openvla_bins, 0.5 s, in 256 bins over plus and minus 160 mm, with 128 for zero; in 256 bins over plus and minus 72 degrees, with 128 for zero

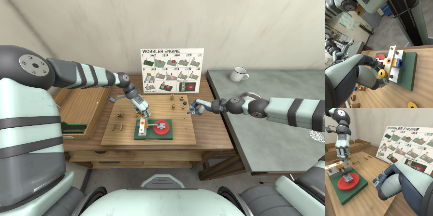R 137 25 553, -67 62 40, -35 -75 57, 0, tips 18 37 68, 14 41 105, 5 37 62, -9 34 56. L -107 36 579, -1 61 79, -83 -44 33, 26, tips 12 -20 104, 21 -59 105, 5 -58 105, -8 -36 47. Base. Head 0 53. Camera 596, 0 -60 -80

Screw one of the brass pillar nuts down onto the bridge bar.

128 128 128 128 128 128 0 128 128 128 128 128 128 128 128 128 128 128 128 128 128 128 128 64 44 89 128 129 128 127 127 128 128 127 128 128 129 134 128 128 128 128 128
